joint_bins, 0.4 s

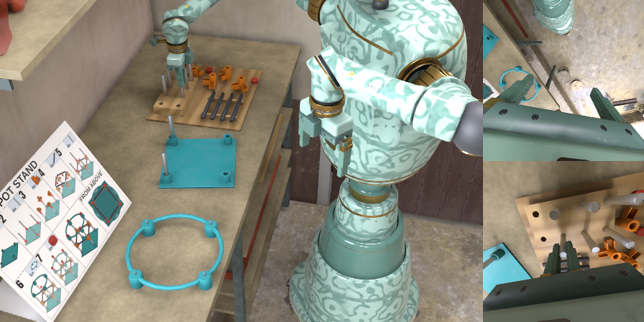R joints 99 77 -123 83 -105 74 16, 400 -545 101, 0 1 -100, -53 -85 -1, 11. L joints 147 60 -119 131 155 -107 111, 313 253 379, 0 0 -100, -23 97 0, 110. Torso joints 415. Base. Camera 807 1109 1228, -26 -71 -66, -93 37 -4

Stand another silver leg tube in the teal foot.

146 137 133 139 113 155 122 0 128 128 128 128 128 128 128 255 128 128 128 128
